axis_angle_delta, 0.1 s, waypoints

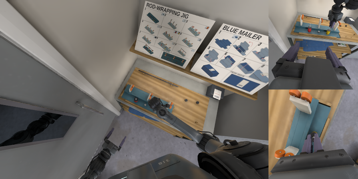R 299 -252 119, -7 -29 -96, -97 24 0, 11. L 201 104 201, 60 -68 -42, -75 -66 0, 94. Base. Camera 213 -17 957, 34 -11 -93, -31 -95 0

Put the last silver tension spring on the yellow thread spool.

right position: 0.0 0.0 -2.3; rotation: 0.10 0.30 0.95 0.2; gripper: 0.9
left rotation: -0.17 0.95 -0.25 0.4
base: 0.0 0.0 0.1
